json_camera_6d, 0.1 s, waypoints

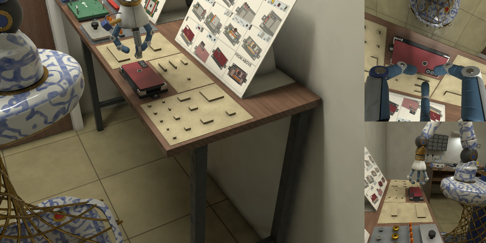R -133 -197 1184, 3 81 59, -29 -56 77, 36, tips 0 -27 133, 22 14 133, -22 13 133. Base. Camera 1436, -2 -80 -60
{"arm": {"position": [-0.133, -0.197, 1.184], "rotation": [-0.956, 0.193, -0.221, -0.292, -0.560, 0.775], "gripper": 0.036, "thumb": [0.000, -0.027, 0.133], "index": [0.022, 0.014, 0.133], "middle": [-0.022, 0.013, 0.133]}, "base": [0.000, 0.000, 0.000]}

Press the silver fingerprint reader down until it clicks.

{"arm": {"position": [-0.147, -0.208, 1.166], "rotation": [-0.956, 0.190, -0.223, -0.292, -0.567, 0.770], "gripper": 0.038, "thumb": [0.000, -0.027, 0.133], "index": [0.023, 0.014, 0.133], "middle": [-0.023, 0.013, 0.133]}, "base": [0.001, -0.001, -0.001]}
